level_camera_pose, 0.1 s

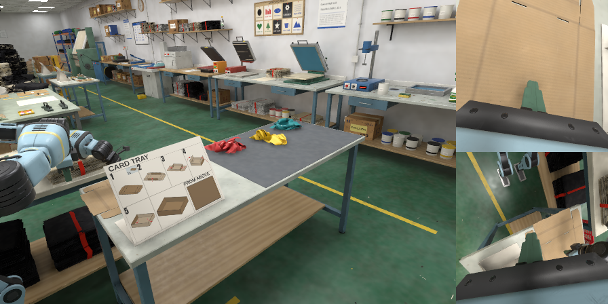R -598 448 875, -19 95 24, -52 -31 80, 0. L -496 637 1195, 47 86 21, 58 -13 -80, 0. Base. Camera 1474, -2 40 92, 100 5 0
R351612469481595524448469580000 L376659549547586521558487420000 B500500500

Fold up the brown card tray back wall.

L376660549
